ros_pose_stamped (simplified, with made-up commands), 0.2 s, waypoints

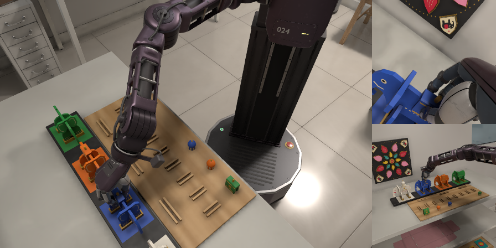R 687 -326 894, 10 9 -99, 81 -59 3, 12, tips 13 27 104, 20 51 105, 1 51 105, -9 36 47, -18 35 43. Base. Camera 909 -85 1536, -59 -19 -79, -29 96 -1
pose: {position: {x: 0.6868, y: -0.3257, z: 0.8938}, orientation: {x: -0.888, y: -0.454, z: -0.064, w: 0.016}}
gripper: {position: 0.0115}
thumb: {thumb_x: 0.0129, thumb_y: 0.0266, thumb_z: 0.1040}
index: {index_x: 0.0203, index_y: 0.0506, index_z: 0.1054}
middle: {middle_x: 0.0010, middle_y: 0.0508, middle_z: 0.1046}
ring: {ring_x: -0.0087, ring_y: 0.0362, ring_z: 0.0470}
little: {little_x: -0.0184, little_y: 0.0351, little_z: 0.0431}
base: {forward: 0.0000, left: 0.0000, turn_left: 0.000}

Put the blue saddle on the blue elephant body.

pose: {position: {x: 0.6862, y: -0.3281, z: 0.8844}, orientation: {x: -0.890, y: -0.452, z: -0.061, w: 0.014}}
gripper: {position: 0.0001}
thumb: {thumb_x: 0.0187, thumb_y: 0.0634, thumb_z: 0.0833}
index: {index_x: 0.0162, index_y: 0.0299, index_z: 0.0955}
middle: {middle_x: 0.0045, middle_y: 0.0334, middle_z: 0.0952}
ring: {ring_x: -0.0088, ring_y: 0.0366, ring_z: 0.0468}
little: {little_x: -0.0181, little_y: 0.0351, little_z: 0.0431}
base: {forward: 0.0003, left: -0.0002, turn_left: 0.000}
